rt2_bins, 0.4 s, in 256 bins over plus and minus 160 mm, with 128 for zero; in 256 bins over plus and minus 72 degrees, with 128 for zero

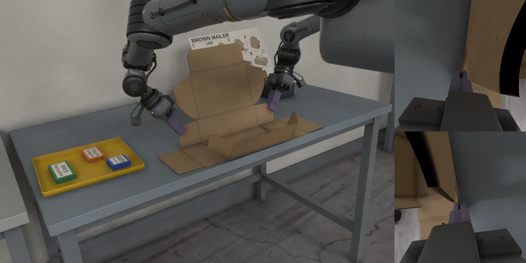R 563 -202 834, -15 57 -81, 97 -5 -22, 3. L 586 163 836, -21 -55 -81, -98 7 20, 5. Base. Camera -378 683 1264, 79 -48 -37, -54 -84 -6

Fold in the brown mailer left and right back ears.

0 118 131 130 123 128 107 242 116 128 129 132 128 150 237 128 128 128
